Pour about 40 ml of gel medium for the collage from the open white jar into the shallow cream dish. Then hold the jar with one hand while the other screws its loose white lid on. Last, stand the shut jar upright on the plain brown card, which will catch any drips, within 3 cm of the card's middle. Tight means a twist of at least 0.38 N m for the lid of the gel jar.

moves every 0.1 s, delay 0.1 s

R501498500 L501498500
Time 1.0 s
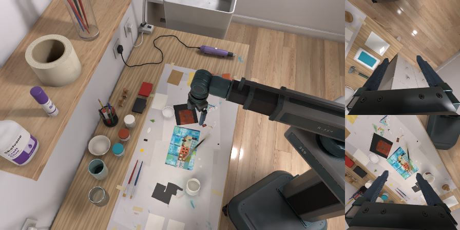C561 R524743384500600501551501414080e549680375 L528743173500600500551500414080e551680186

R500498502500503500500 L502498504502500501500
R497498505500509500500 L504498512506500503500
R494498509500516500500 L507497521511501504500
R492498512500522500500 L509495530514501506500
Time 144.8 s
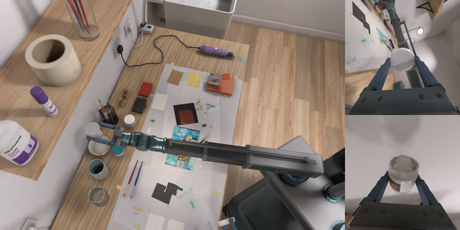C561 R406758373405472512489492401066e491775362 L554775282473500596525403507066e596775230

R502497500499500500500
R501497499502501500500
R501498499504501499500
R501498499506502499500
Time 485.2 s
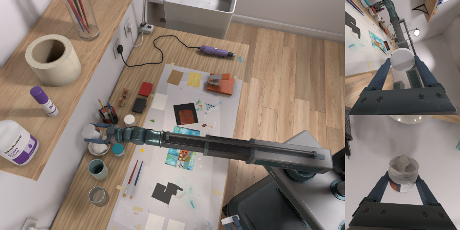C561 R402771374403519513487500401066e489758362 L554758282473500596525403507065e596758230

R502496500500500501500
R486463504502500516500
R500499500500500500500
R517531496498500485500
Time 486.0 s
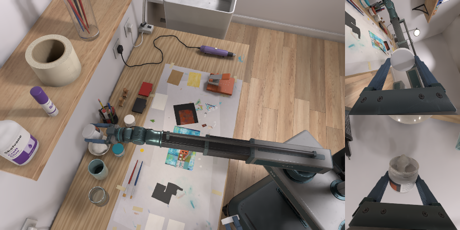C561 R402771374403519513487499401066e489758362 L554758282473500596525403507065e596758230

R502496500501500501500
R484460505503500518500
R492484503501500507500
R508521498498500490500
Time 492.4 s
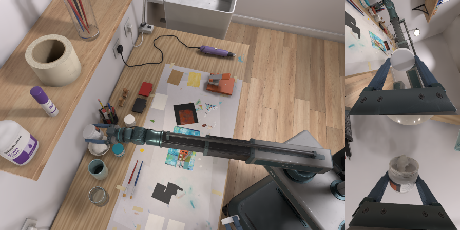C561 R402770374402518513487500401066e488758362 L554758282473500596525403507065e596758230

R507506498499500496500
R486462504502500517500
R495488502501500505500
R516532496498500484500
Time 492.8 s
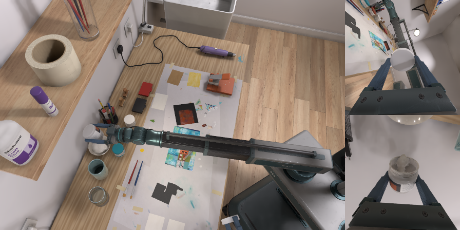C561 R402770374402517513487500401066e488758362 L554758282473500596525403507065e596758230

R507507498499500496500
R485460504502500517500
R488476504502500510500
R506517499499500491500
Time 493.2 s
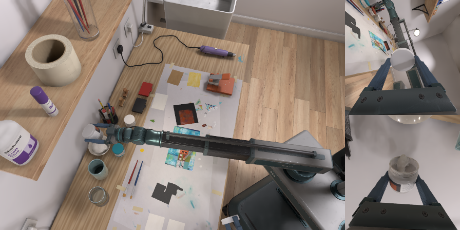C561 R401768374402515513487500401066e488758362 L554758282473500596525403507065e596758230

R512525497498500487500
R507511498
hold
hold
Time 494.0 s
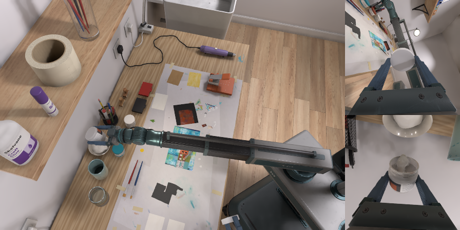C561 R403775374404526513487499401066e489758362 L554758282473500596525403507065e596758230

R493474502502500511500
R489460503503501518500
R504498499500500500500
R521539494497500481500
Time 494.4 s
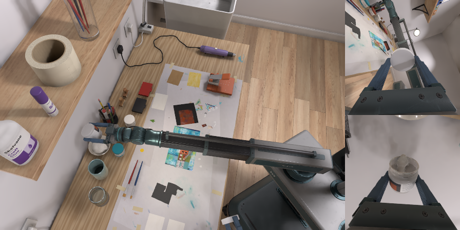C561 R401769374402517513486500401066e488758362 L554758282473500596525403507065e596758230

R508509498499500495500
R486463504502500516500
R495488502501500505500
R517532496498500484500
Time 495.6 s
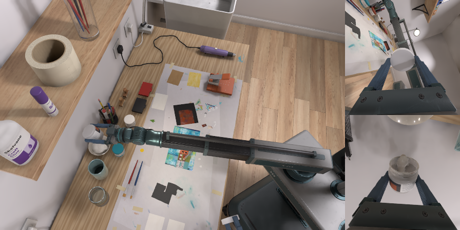C561 R402770374402518513487499401066e488758362 L554758282473500596525403507065e596758230

R507506498500500496500
R486462504503500517500
R495488502501500505500
R517532496498500484500
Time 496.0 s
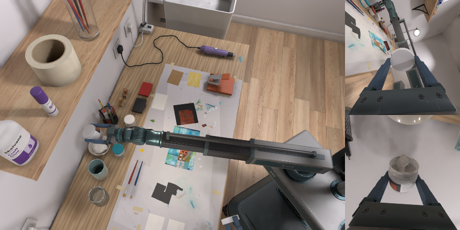C561 R402770374402517513487500401066e488758362 L554758282473500596525403507065e596758230

R507507498499500496500
R486463504502500516500
R495488502500500505500
R517532496498500484500
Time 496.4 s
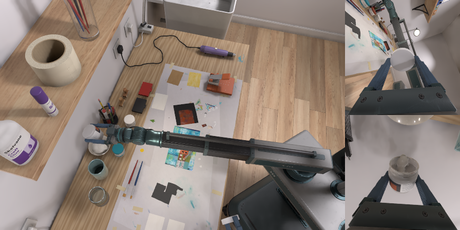C561 R402770374402518513487500401066e488758362 L554758282473500596525403507065e596758230

R507506498500500496500
R486462504502500517500
R495488502500500505500
R517532496498500484500
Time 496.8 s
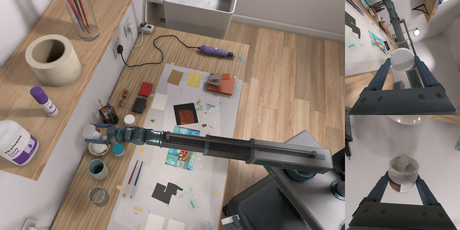C561 R402770374402517513487499401066e488758362 L554758282473500596525403507065e596758230

R507507498500500496500
R486462504502500516500
R495488502501500505500
R517532496498500484500
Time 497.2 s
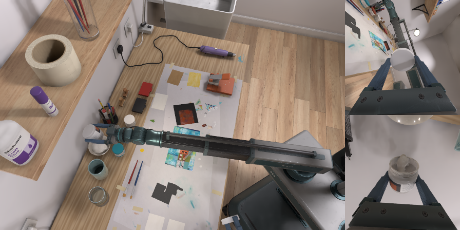C561 R402770374402517513487500401066e488758362 L554758282473500596525403507065e596758230

R507507498499500496500
R486462504502500516500
R495488502501500505500
R517532496498500484500
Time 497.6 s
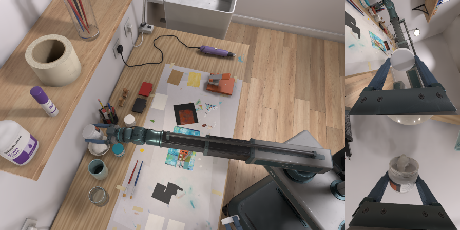C561 R402770374402517513487500401066e488758362 L554758282473500596525403507065e596758230

R507507498499500496500
R486462504502500516500
R495488502501500505500
R517532496498500484500
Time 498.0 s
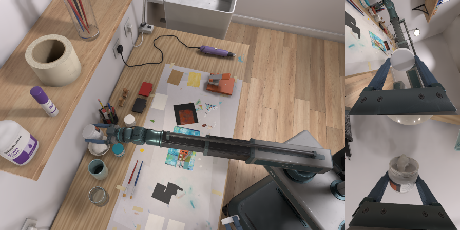C561 R402770374402518513487500401066e488758362 L554758282473500596525403507065e596758230

R507506498500500496500
R486462504502501517500
R495488501500500505500
R517532495498500484500
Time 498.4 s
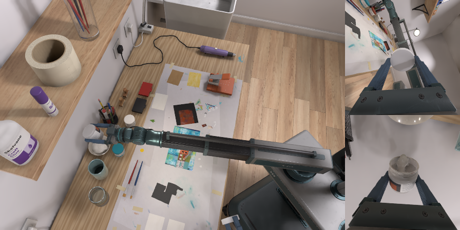C561 R402770374402517513486499401066e488758362 L554758282473500596525403507065e596758230

R507507498500500496500
R486463504502500516500
R495488502500500505500
R517532496498500484500
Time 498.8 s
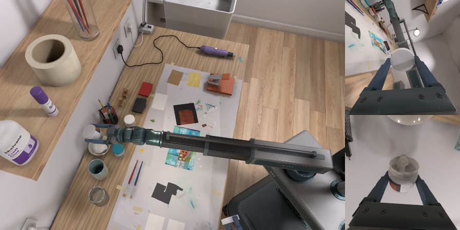C561 R402770374402518513487499401066e488758362 L554758282473500596525403507065e596758230

R507506498500500496500
R486462504503500516500
R495488502501500505500
R516532496498500484500
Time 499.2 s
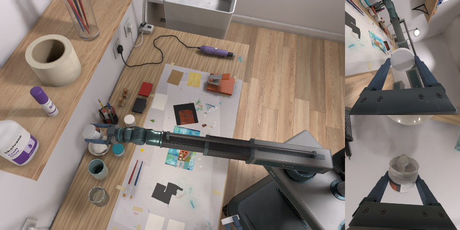C561 R402770374402518513487500401066e488758362 L554758282473500596525403507065e596758230

R507507498499500496500
R486462504502500517500
R495488502500500505500
R516532496498500484500
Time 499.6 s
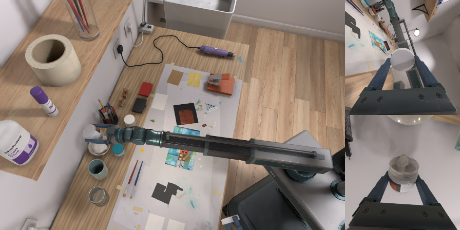C561 R402770374402517513487499401066e488758362 L554758282473500596525403507065e596758230

R507507498500500496500
R485460504503500517500
R488476504501500510500
R506517499498500491500
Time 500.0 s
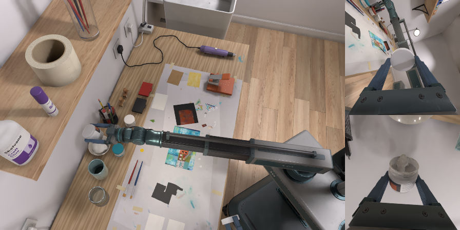C561 R401768374402515513487500401066e488758362 L554758282473500596525403507065e596758230

R512525497498500487500
R507511498
hold
hold
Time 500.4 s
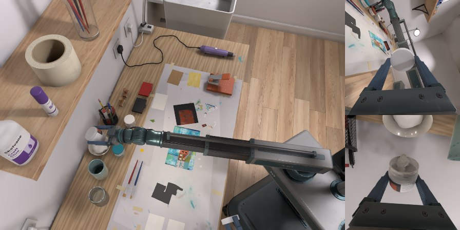C561 R404775374404526513487500401066e489758362 L554758282473500596525403507065e596758230

hold
hold
hold
R493474502502500511500
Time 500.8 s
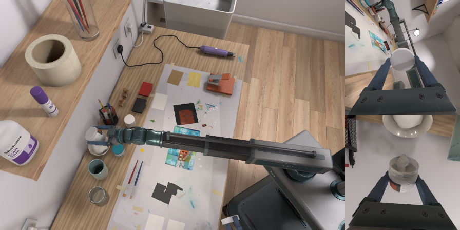C561 R403775374404526513487500401066e489758362 L554758282473500596525403507065e596758230

R488460503502500518500
R504498499500500500500
R521539495497500481500
R508509498499500495500
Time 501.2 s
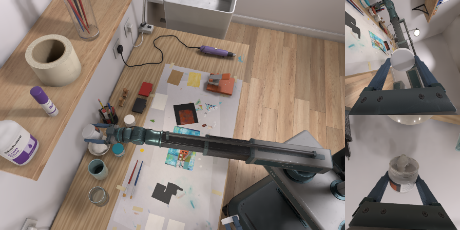C561 R404775373404526513487500401066e490758362 L554758282473500596525403507065e596758230

R486463504502500516500
R496488501501500505500
R517532496498500484500
R507506498500500496500
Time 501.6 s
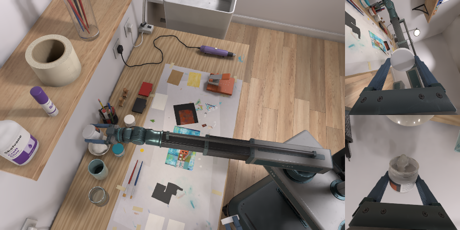C561 R404775373404526513487500401066e490758362 L554758282473500596525403507065e596758230

R486462504502501517500
R496488502501500505500
R517532496498500484500
R507507498499500496500
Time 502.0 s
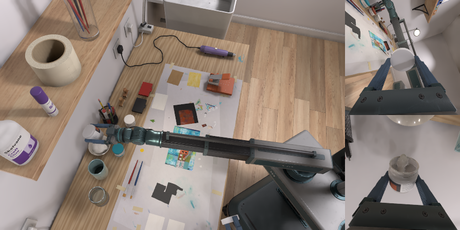C561 R405775373404526513487500401066e490758362 L554758282473500596525403507065e596758230

R485463504502500516500
R495488502501500505500
R517532496498500484500
R508506498499500496500
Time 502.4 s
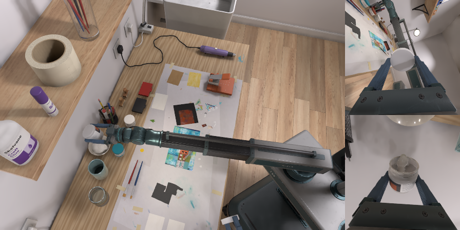C561 R404775373404526513486500401066e490758362 L554758282473500596525403507065e596758230

R486462504502500517500
R495488501501500505500
R516532495498500484500
R507507498500500496500
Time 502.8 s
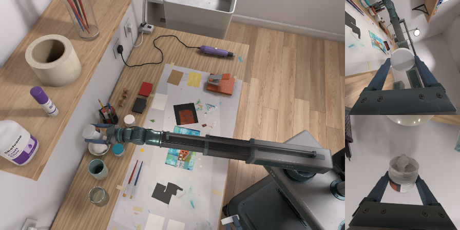C561 R404775373404526513486500401066e490758361 L554758282473500596525403507065e596758230

R486463505502500516500
R495488502501500505500
R517532496498500484500
R507506498499500496500
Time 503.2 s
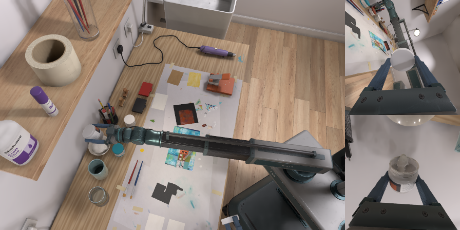C561 R404775373404526513487500401066e490758362 L554758282473500596525403507065e596758230

R486462504502500517500
R495488501501500505500
R517532496498500484500
R507507498499500496500
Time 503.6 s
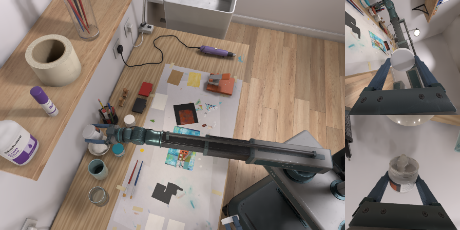C561 R405775373404526513487500401066e490758362 L554758282473500596525403507065e596758230

R486463504502500516500
R495488502501500505500
R517532496498500484500
R507506498500500496500
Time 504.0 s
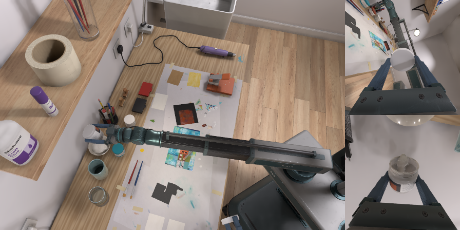C561 R405775373404526513487500401066e490758362 L554758282473500596525403507065e596758230

R486462504502500517500
R495488502500500505500
R516532496498500484500
R507507498500500496500
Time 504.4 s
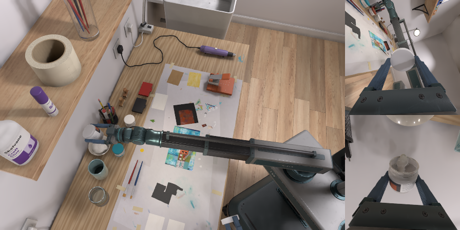C561 R404775373404526513487500401066e490758362 L554758282473500596525403507065e596758230

R486462504502500516500
R495488502501500505500
R517532496498500484500
R507507498499500496500
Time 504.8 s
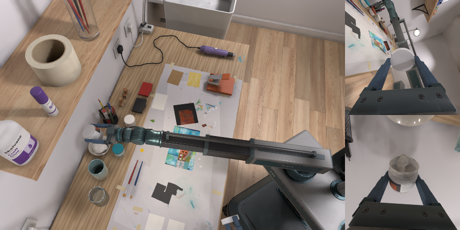C561 R404775373404526513487500401066e490758362 L554758282473500596525403507065e596758230

R486462504502500517500
R495488502501500505500
R517532496498500484500
R507507498499500496500
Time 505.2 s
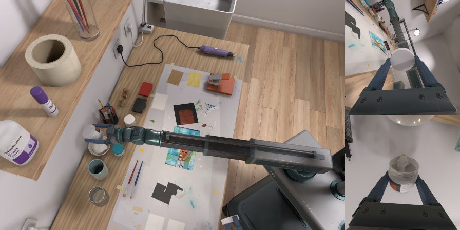C561 R404775373404526513487500401066e490758362 L554758282473500596525403507065e596758230

R486462504502500516500
R495488502501500505500
R517532496498500484500
R507507498500500496500
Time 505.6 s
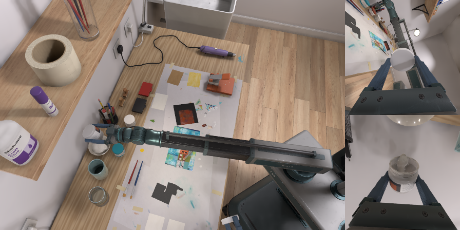C561 R404775373404526513487500401066e490758362 L554758282473500596525403507065e596758230

R486462504502501516500
R495488501501500505500
R517532495498500484500
R507507498499500496500
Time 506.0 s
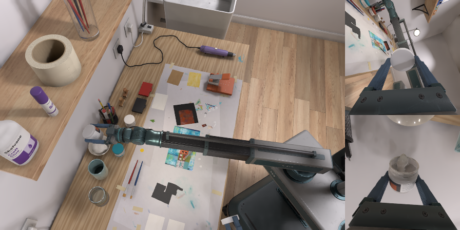C561 R404775373404526513487500401066e490758361 L554758282473500596525403507065e596758230

R486462504502500517500
R495488502501500505500
R517532496498500484500
R507507498499500496500
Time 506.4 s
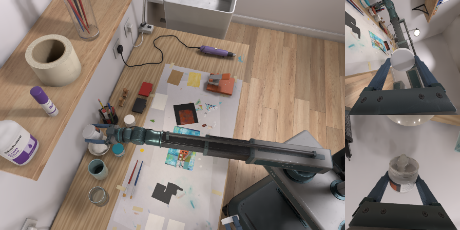C561 R404775373404526513487500401066e490758362 L554758282473500596525403507065e596758230

R485460504502500517500
R488476504502500510500
R506517499499500491500
R512525497498500487500
